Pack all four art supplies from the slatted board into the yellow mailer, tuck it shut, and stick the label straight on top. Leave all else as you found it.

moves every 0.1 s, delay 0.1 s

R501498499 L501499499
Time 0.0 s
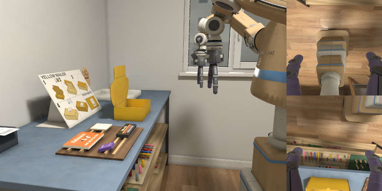C511 R576542558500600500485500401126t500426646i500574647e620446579 L566535472500600500515500599126t500575646i500426647e561458420

R501495499 L501496498
R501489499e499486496 L501489498e501490501
R501480498e498474494 L501480498e501481501
R501474498e498469494 L501474499e502476501
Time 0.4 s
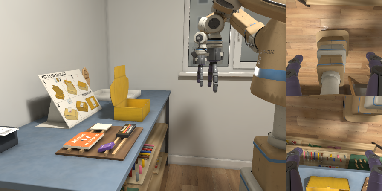C511 R576538558500600500485500401126t500426646i500574647e620440578 L566531472500600500515500599126t500575646i500426647e562454420

R501473498e499472495 L502474499e502476501
R501476499e499475497 L502477499e502478501
R501483499e497480498 L501484499e500483501
Re496489498 L501493498
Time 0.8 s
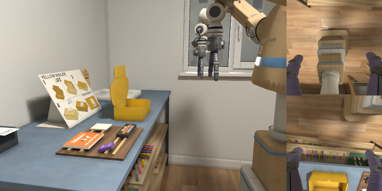C511 R576530558500600500485500401126t500426646i500574647e621432576 L566522472500600500515500599126t500575646i500426647e562446420

hold
hold
hold
hold
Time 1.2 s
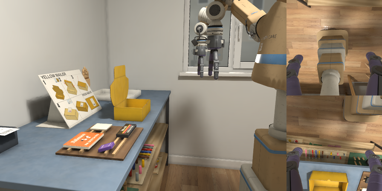C511 R576529558500600500485500401126t500426646i500574647e620429576 L566522472500600500515500599126t500575646i500426647e562444420

hold
B503497497
B509491493
B515485489
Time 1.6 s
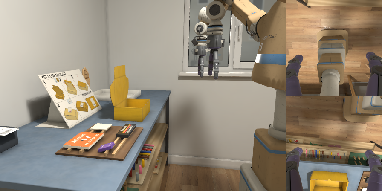C511 R576529560500600500484500401126t500426646i500574647e620429578 L565522474500600500516500599126t500575646i500426647e560444422

B521480485
L500499501 B527475481
B532469477
B535465474
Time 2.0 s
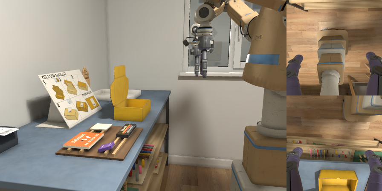C511 R573529575500600500479500402126t500426646i500574647e617429590 L557522490500600500521500598126t500575646i500426647e550444438

B540461470
B543458468
B544456467
B547453465
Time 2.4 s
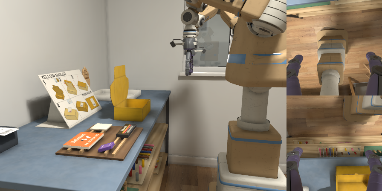C511 R570529600500600500470500405126t500426646i500574647e616429611 L547522516500600500530500595126t500575646i500426647e535444465

B547454465
B546454466
B544456467
B544457468
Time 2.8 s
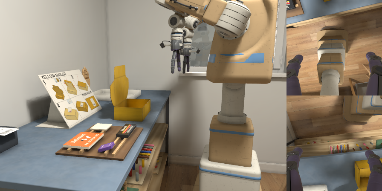C511 R569529624500600500462500408126t500426646i500574647e616429628 L539522543500600499538500592126t500575646i500426647e525444489

B542459469
B538463472
B532468476
B528472479
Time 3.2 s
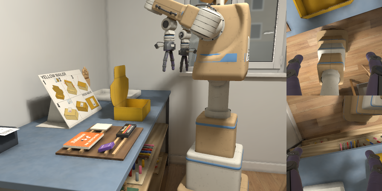C511 R571529650500600500453500412126t500426646i500574647e618429652 L533522572500600499547500588126t500575646i500426647e512444524

B524477482
B518483487
B511489492
hold
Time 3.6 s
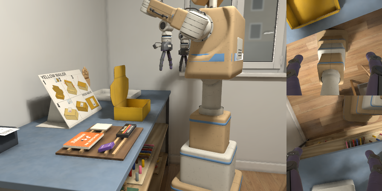C511 R572529662500600500450500414126t500426646i500574647e620428661 L532522585500600499550500586126t500575646i500426647e509444537

hold
hold
hold
hold
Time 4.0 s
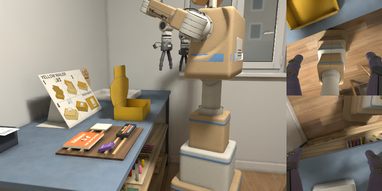C511 R573529661500600500450500414126t500426646i500574647e620428662 L532522584500600500550500586126t500575646i500426647e509444538

hold
hold
hold
hold
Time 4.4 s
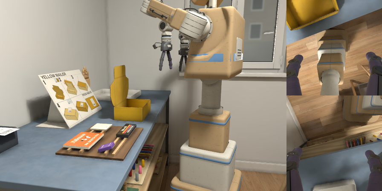C511 R573529661500600500450500414126t500426646i500574647e620429662 L532522585500600500550500586126t500575646i500426647e509444538

R501498500
R500499499
R500499498
hold
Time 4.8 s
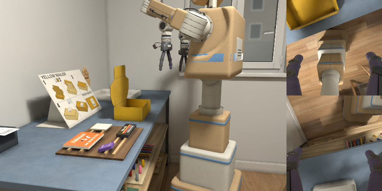C511 R573529661500600500450500414126t500426646i500574647e620429662 L532522585500600500550500586126t500575646i500426647e509444538

hold
R501498498
Rt500501500i500499500 Lt500499500i500501500
Rt500512500i500488500 L498500495500498500500t500495500i500505500
L493503489500496500500e492497492
Rt500511499i500489499 L486506480500492500500t500496501i500506502e485493484
